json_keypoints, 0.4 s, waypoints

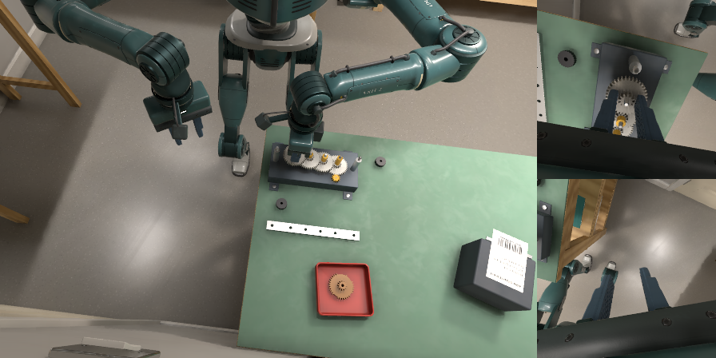R 460 -172 161, 1 0 -100, 48 -88 1, 37. L 445 69 86, 1 0 -100, -100 9 -1, 25. Base. Camera 820 -14 735, -42 3 -91, -3 100 5
{"right": {"points": [458.9, -171.5, 281.4, 446.4, -146.9, 161.2, 473.7, -196.9, 161.6]}, "left": {"points": [444.0, 68.9, 206.3, 422.7, 70.8, 86.2, 467.1, 67.0, 86.5]}, "base": [0.0, 0.0, 0.000]}

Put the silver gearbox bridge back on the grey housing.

{"right": {"points": [459.0, -171.2, 281.3, 446.5, -146.6, 161.1, 473.7, -196.6, 161.5]}, "left": {"points": [444.0, 68.9, 214.1, 420.5, 70.9, 93.9, 469.3, 66.7, 94.3]}}
